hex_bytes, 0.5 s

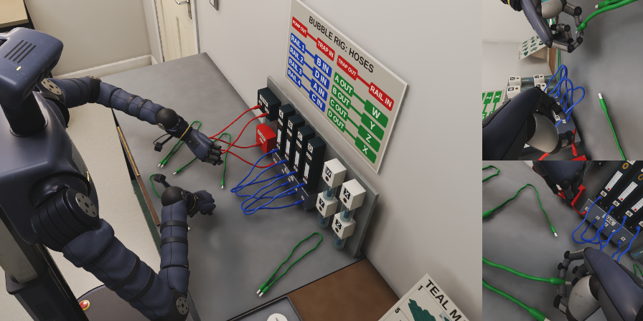R -140 1115 869, -10 99 11, 75 0 66, 0, tips 17 36 106, 25 55 108, 6 45 63, -10 42 56, -22 42 51. L -81 1041 1051, 66 68 32, -43 0 90, 12, tips 15 -28 124, 15 -66 125, 7 -44 74, -10 -40 66, -22 -39 59. Base. Camera 1157, 0 71 71, 100 0 0

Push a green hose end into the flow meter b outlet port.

75A8513A684F8085D2FFF8108217E48027EA7F08008007F080080C7F68008008008217897E5816801813DFF800800800800800800800800800800800800800800800800800800
